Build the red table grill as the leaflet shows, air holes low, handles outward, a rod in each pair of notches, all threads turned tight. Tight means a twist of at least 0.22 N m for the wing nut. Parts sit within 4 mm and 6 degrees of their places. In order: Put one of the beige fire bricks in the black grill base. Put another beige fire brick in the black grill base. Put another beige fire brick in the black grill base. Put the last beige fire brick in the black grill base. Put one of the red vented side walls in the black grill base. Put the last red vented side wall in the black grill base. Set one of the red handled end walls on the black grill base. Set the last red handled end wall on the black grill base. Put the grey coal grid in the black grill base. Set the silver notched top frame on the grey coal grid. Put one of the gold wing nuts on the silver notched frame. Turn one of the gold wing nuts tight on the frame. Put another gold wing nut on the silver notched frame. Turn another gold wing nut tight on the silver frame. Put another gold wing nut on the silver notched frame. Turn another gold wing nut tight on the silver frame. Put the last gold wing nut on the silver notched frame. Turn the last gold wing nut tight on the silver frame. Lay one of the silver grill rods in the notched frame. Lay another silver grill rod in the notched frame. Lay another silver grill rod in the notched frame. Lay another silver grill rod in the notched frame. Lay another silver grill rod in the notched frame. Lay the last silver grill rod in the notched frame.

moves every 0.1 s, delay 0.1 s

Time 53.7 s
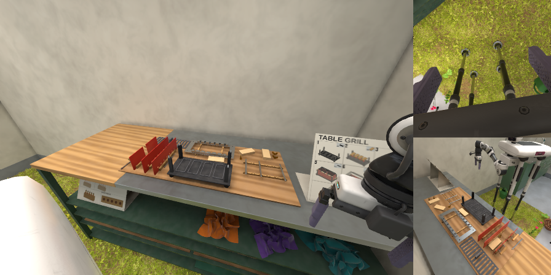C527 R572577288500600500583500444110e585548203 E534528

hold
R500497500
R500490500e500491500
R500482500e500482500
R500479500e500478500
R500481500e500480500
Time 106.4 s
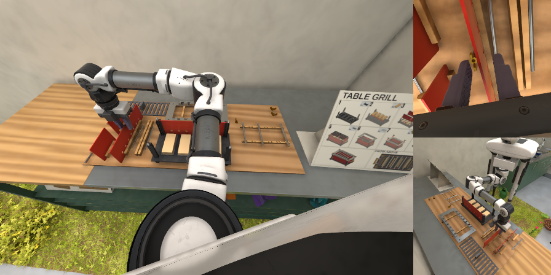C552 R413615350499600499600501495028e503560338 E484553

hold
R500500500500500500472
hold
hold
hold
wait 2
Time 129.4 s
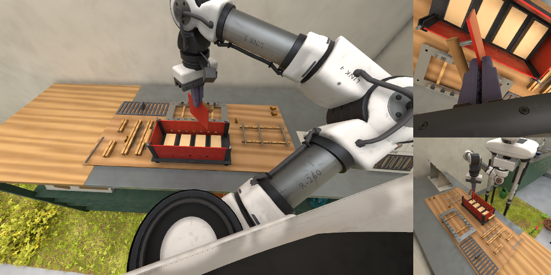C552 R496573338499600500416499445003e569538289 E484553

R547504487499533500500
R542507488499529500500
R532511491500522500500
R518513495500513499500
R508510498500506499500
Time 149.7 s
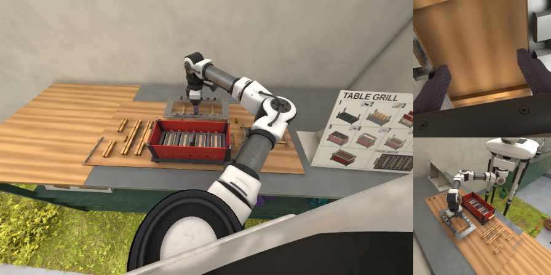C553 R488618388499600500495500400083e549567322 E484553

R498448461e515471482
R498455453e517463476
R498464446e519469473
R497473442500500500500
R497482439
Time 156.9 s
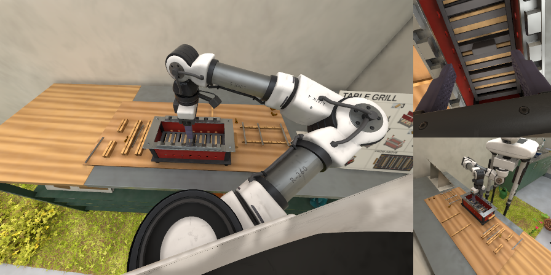C552 R488594334499600500491500400064e569551297 E484553

R537481529500527500500
R542493533500531500500
R544501534500531500500
R543508534500531499500
R543514533500530499500
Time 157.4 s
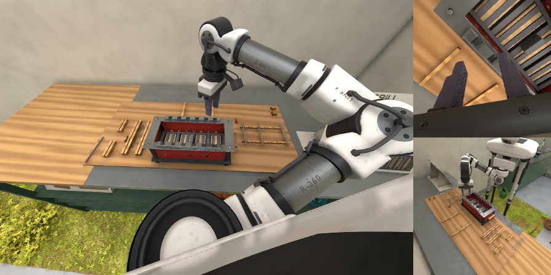C552 R508588351499600499443499418040e572546289 E484553

R542520532501530500500
R540526532501529500500
R537534530500527499500
R534540527500524499500
R528542523501521500500
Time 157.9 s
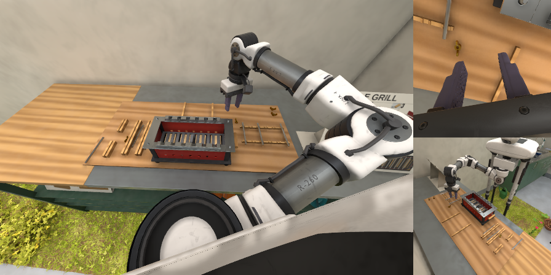C552 R530602368499600499409498459040e574550289 E484553

R523541519501517500500
R515534513501511499500
R508524508501506499500
R503511503
R501503500500501500500
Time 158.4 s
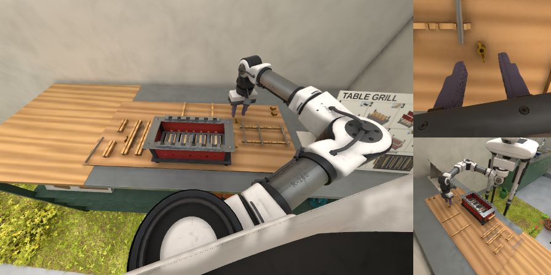C552 R539619375499600500402499481040e574558292 E484553

R500500500
hold
R499502500500500500490
R499508500
R500515500
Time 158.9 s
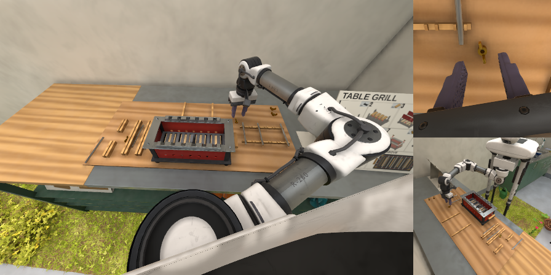C552 R539619375499600500402499482040e574559292 E484553

R500522500
R500525500
R499521500
R499515500
R500507500
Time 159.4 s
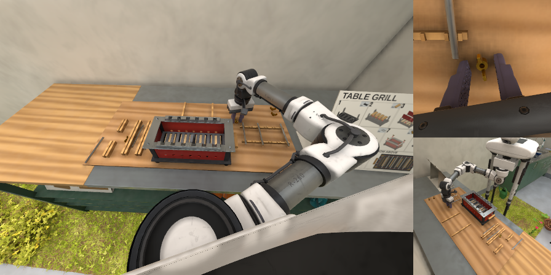C552 R539630375499600500402499482030e575564293 E484553

hold
R500502500500499500500
hold
hold
R500502500500500500470
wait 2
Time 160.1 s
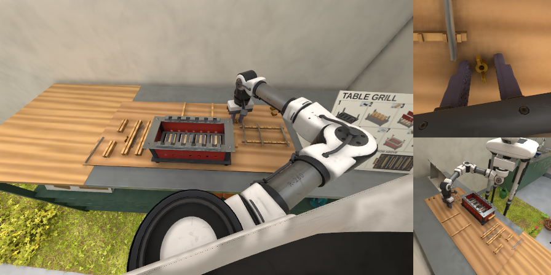C552 R539631376499600500402499481030e575565293 E484553

hold
hold
hold
R500501500
R501494500
R500483499
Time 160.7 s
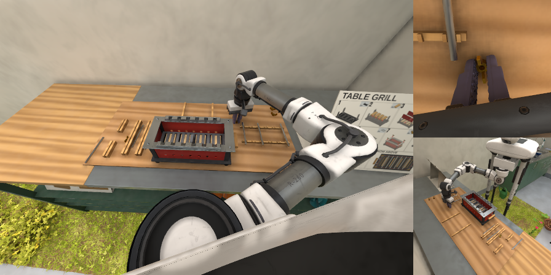C552 R539631376499600500402499481013e575565293 E484553

R498468496500498500500
R495457491500495500500
R490453482500490500500
R485452472500485500500
R481455465499482500500
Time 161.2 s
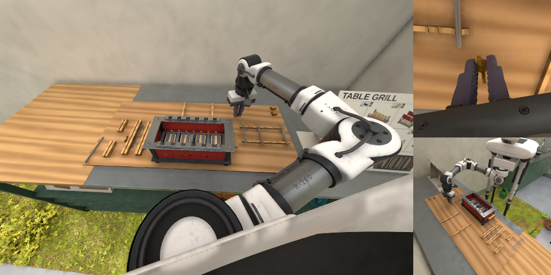C552 R537613371499600501404499473013e575555289 E484553

R480461461499480500500
R479472461499479500500
R480482463499480501500
R485494471499484501500
R490503481499490500500
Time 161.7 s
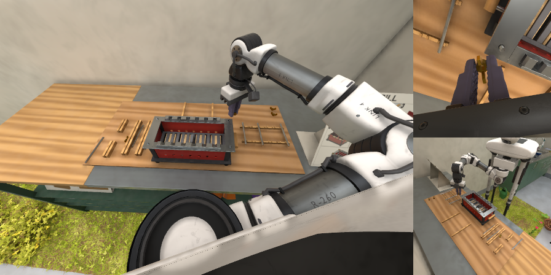C552 R526595351500600501420500441013e578547277 E484553

R495504491499495500500
hold
hold
hold
R498503503
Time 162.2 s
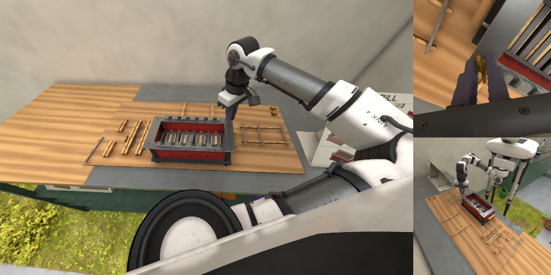C552 R523596346499600500426499433013e579548275 E484553

R497506505500499500500
R498507504
R499507501
R500506500501500501500
R500505500501501501500
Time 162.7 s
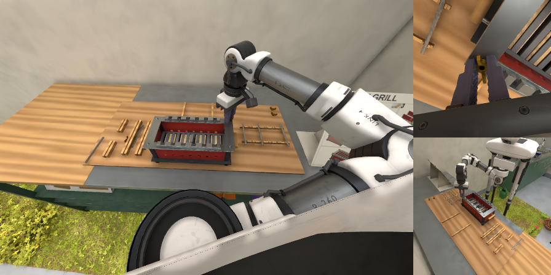C552 R522599347499600500426499432013e579549277 E484553

R500503500500510500500
R500502500499521500500
R500502500499536500500
R500502500500549500500
R500502500500555500500e499497499
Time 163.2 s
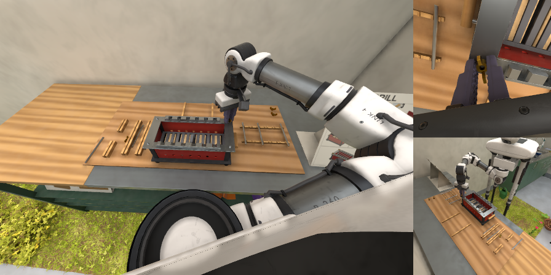C552 R522600347499600500406499467013e578547276 E484553

R500502500499556500500e500500500
R500502500499556500500e500500500
R500502500500554500500e500500500
R500502500500546500500e500498499
R500502500499536500500e502506502
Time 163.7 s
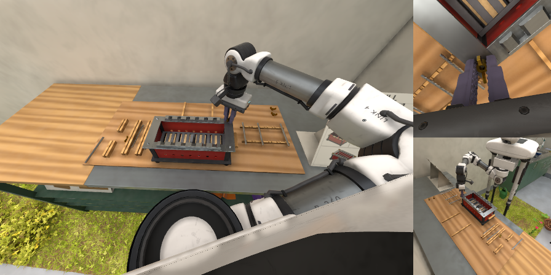C552 R523600347499600501422499563013e578545275 E484553

R500502500499521500500
hold
hold
hold
R500500500
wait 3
R500500500500500500527
hold
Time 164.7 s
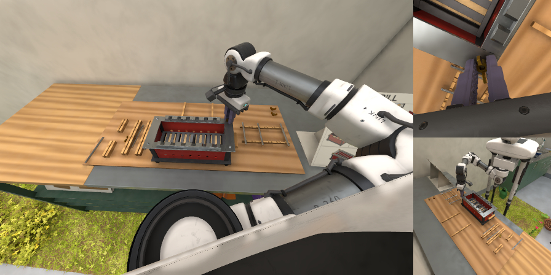C552 R523600347499600500440499580013e578546276 E484553

hold
hold
hold
hold
R499498501
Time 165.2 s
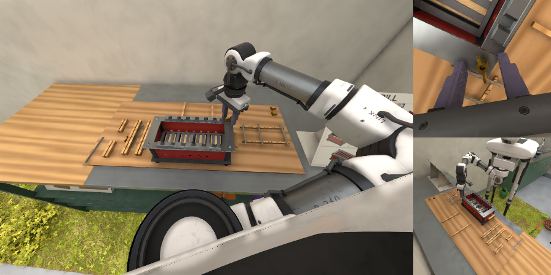C552 R523600347499600500440499580040e578546276 E484553

R497494503
R492492503500498500500
R484495498500492500500
R479498496500488500500
R479500503500487500500
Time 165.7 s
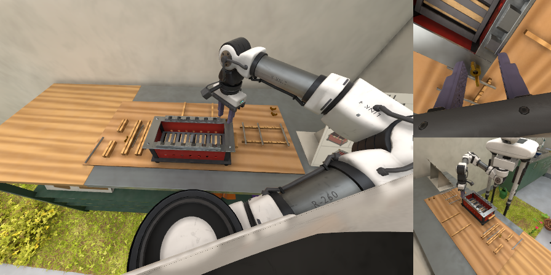C552 R518597347499600500434499575040e577544278 E484553

R486500512500487500500
R496500519500487500500
R506500520500487500500
R515501515501487501500
R519501507501486501500
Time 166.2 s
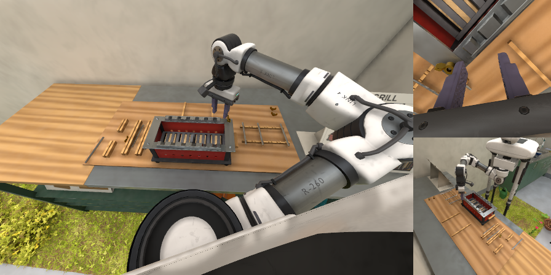C552 R515597354499600500418499557040e574546286 E484553

R519500496500486500500
R513500486500487499500
R506500477500487499500
R497500473500487500500
R488500475500487500500
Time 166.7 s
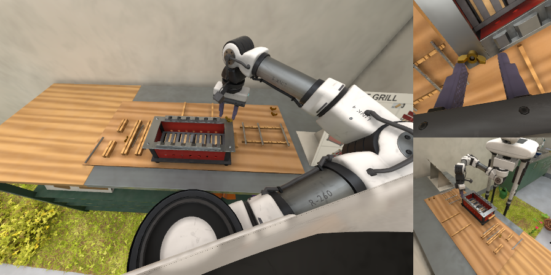C552 R521597349499600500406499534040e578550280 E484553

R482500483500486500500
R480500495500486500500
R482500507500487500500
R487500517500487500500
R496500521500487500500
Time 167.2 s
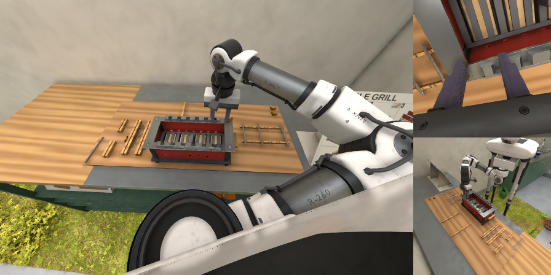C552 R512597345499600500400499509040e577551281 E484553

R506500520500487501500e497509512
R514501514500487500500e502511503
R519500503500487500500
R520500491501487500500e509503481
R517500480501487500500e509492472
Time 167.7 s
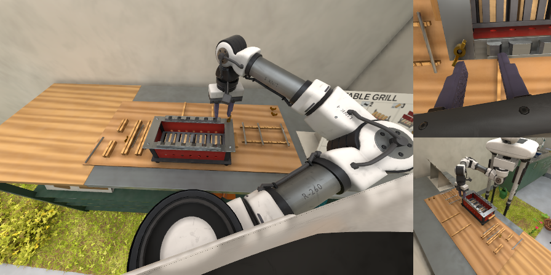C552 R518597351498600500401498484039e577555286 E484553

R510500474500486500500e508491472
R500500473500486499500
R491500479500487500500
R484500489499487500500
R481500499499487500500
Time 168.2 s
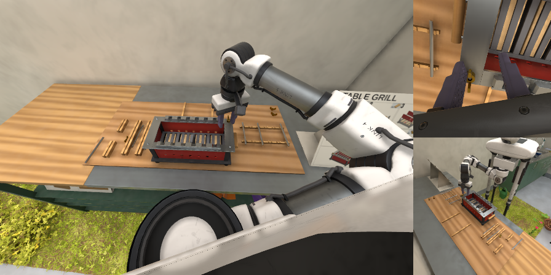C552 R519597340499600501408499460041e581553274 E484553

R481500510499487500500
R487500518500487500500
R497500521500487501500
R508500517500487501500
R517500509501486500500
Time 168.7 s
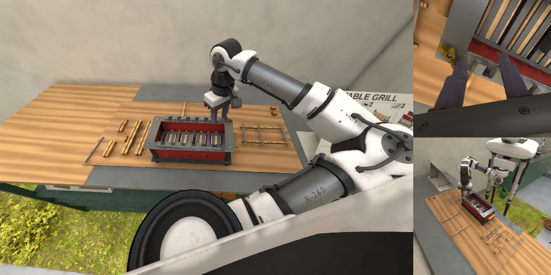C552 R513597346499600500421499439039e577554284 E484553

R523500500501486499500e506496483
R525500489500487500500e508492473
R521500481500487500500
R512500477500487500500
R500500478500487499500
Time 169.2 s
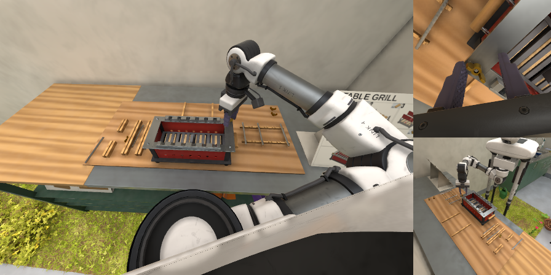C552 R524597342498600500440499420040e581555275 E484553

R489500484500487499500
R482500492500487500500
R479500502499487500500
R482500511499487500500e492496522
R489500518500487500500e491488517
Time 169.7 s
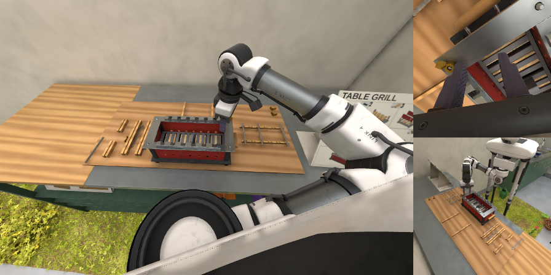C552 R517597338499600500461500408040e581556275 E484553

R501500519500487500500e494489509
R513500515500486501500e499499501
R522500509501486501500
R527501500501487500500
R521500497500489499500e504495484
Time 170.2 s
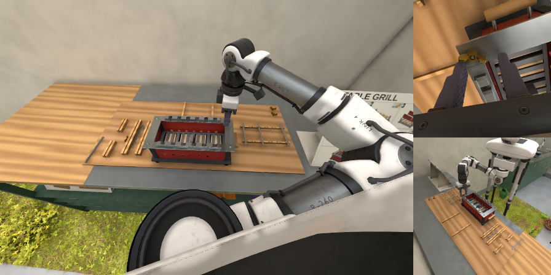C552 R521597345498600500486500401040e580554278 E484553

R504500504e497483497
R491500510e494486509
R492500507
hold
hold
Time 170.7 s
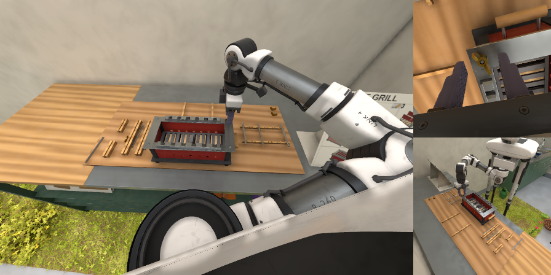C553 R523597347499600500493500400040e579551277 E484553

hold
R500507500
R501511500500500500460
R501508500
hold
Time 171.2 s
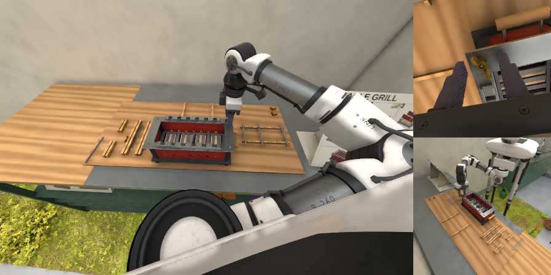C552 R523600347499600500493500400038e579552277 E484553

hold
R500500500
hold
R500500500500502500500
R500500500500514500500
R500500500500528500500
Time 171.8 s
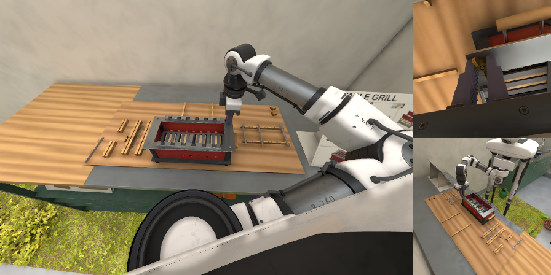C552 R523600347499600500492500400012e579552277 E484553

R500500500500538500500
R500500500500544500500
R500500500500547500500
R500500500500548500500e499497499
R500500500500548500500
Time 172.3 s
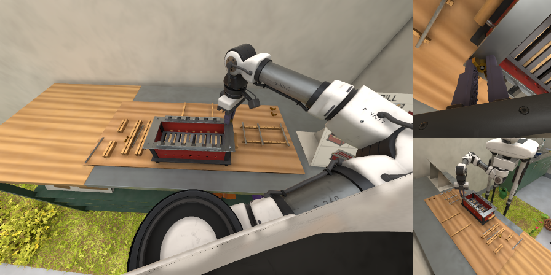C552 R523600347499600500429499430012e578545275 E484553

R500500500500548500500e500499499
R500500500500548500500e500501501
R500500500500547500500e499498500
R501500500500538500500e501503500
R501500500500527500500e502508502
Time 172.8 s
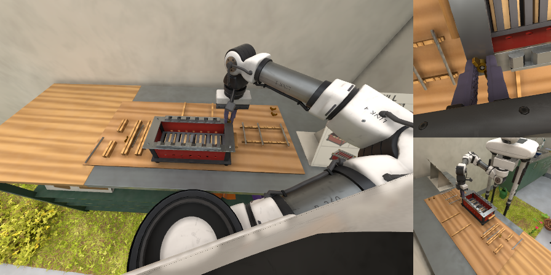C552 R522600347499600500401499511012e578544275 E484553

R501500500499515500500
hold
hold
R501500500500501500517
hold
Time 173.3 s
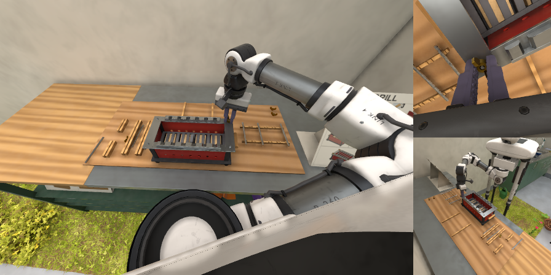C552 R523600347499600500406499534013e578547276 E484553

hold
hold
R499498500
R499490500
R502482501500499500510
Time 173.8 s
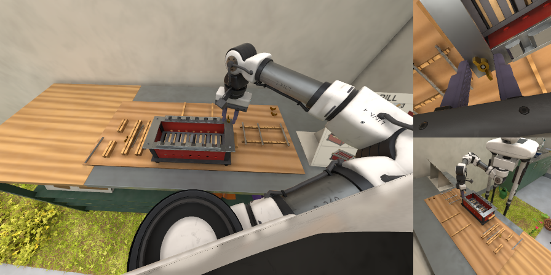C552 R523599347499600500406499535030e578546275 E484553

R512479507500493500500
R524482515500486499500
R536494522500479500500
R545508527500473500500
R548516528500471500500
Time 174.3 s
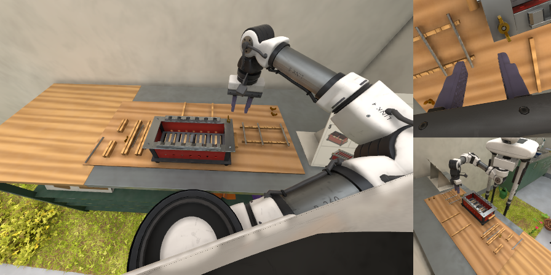C552 R535592355498600500401498511040e578546276 E484553

R548519528500471499500
R547521528501472499500
R547522529501472499500
R547523528501472499500
R546523528501472500500
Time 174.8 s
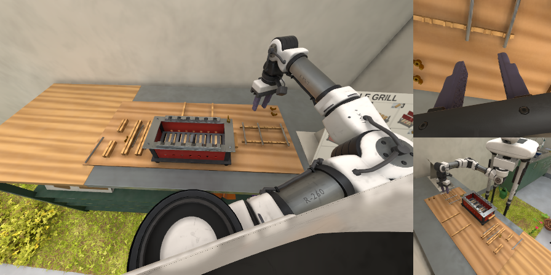C552 R561603370499600500409499458040e579558282 E484553

R546523528501472500500
R546524528501472499500
R543523527501474499500
R538521523500477499500
R529515518501482499500
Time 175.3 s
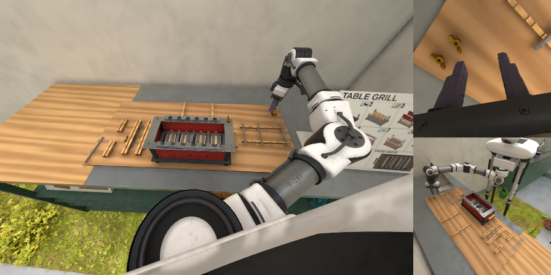C552 R585615385498600500441499419040e574566295 E484553

R519510512501488499500
R509505506
R503501502
hold
hold
R500507500500500500490
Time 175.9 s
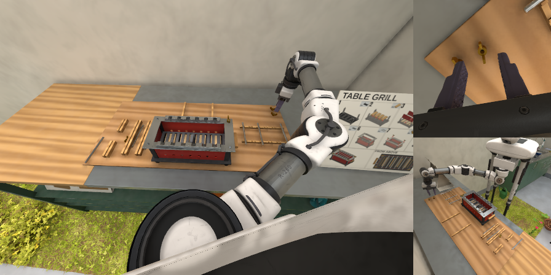C552 R592619389499600501453500412040e569568302 E484553

R500516501
R499523501
R499525500
R500521499
R500515500
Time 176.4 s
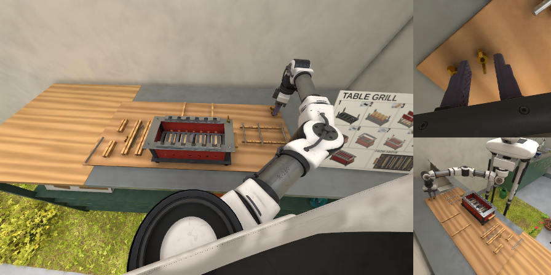C552 R592627390498600501453500412030e570572302 E484553

hold
R500502500
hold
R500502500500500500500
hold
R500502500500500500470
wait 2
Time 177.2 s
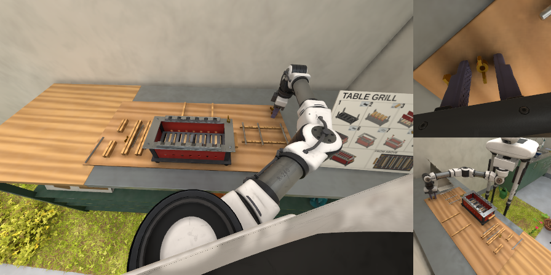C552 R592631390499600501453501412030e570574302 E484553

hold
hold
hold
R500501500
R500493500
R498484498
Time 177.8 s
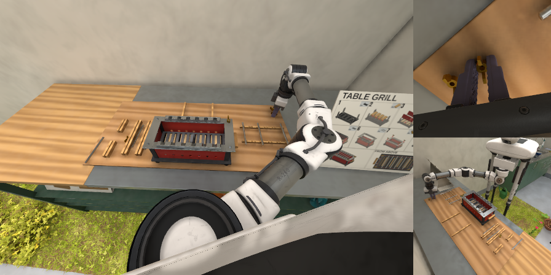C552 R592631390499600501453501412013e570574302 E484553

R489474489
R479469478500501500500
R471469468
R465471461
R461474459499501501500e516490460
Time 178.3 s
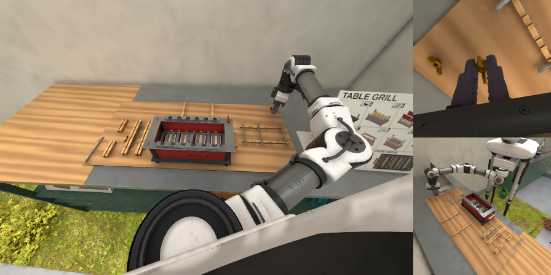C552 R584618381500600502452501412013e577567290 E484553

R459476458499502501500e513493463
R459478457e510491466
R459480456499501501500
R459482455499501501500
R458483455
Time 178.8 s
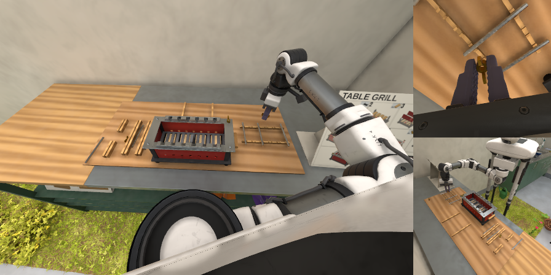C552 R562605358500600501451501413013e583562271 E484553

R458484455499501501500e499474471
R458486455e497471471
R457488455499501501500
R457491456499502501500
R461494459
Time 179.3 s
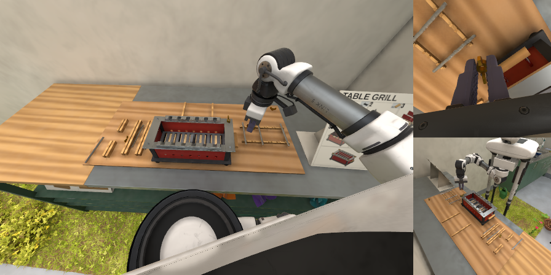C552 R540598333500600501449501414013e584551255 E484553

R466496463
R474499472
R483501482500501500500
R491501492
R497500498
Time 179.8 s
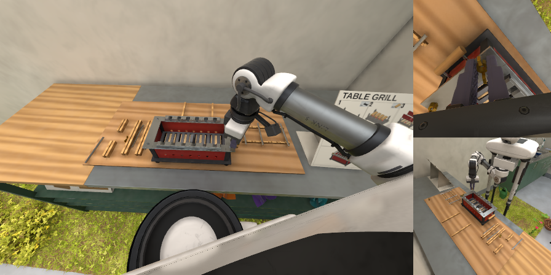C552 R524596316500600500447500415013e583548248 E484553

hold
R500500500
hold
R497503501
R495506503500500501500
R497506503
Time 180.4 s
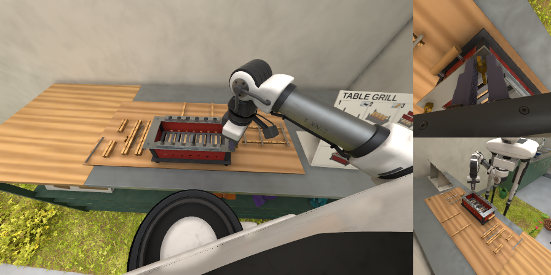C552 R522597315500600500447500415013e583548249 E484553

R499506501
R500506499
R500506499500502500500
R500504499499510500500
R500503499499520500500
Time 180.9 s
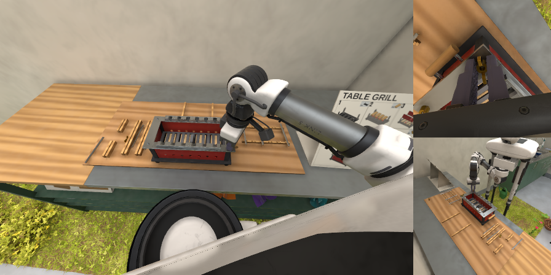C552 R522600316499600501446500416013e583549250 E484553

R500503499499536500500
R500503499499549500500e496489496
R500503499499555500500e499498500
R500503499499556500500e500500500
R500503499499556500500e500501501
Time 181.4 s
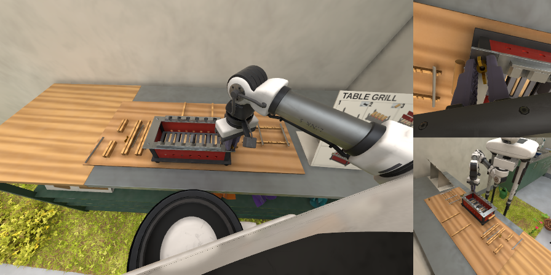C552 R521600316499600500404499471013e582544248 E484553

R500503499499554500500e501502501
R500502499499546500500e500501501
R500502499499536500500
R500502499499520500500
R501502499500507500500
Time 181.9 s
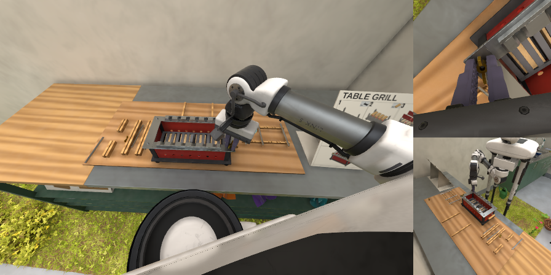C552 R521600316499600500417499556013e581543248 E484553

hold
hold
R500500500500500500500
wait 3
R500500500500500500527
hold
hold
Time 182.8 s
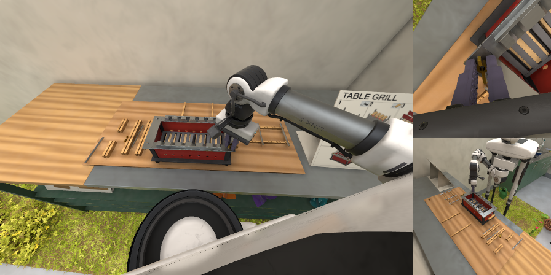C552 R521600316499600500421499561013e581542247 E484553

hold
hold
hold
hold
Re504511505
R500500500499500500500e508520509
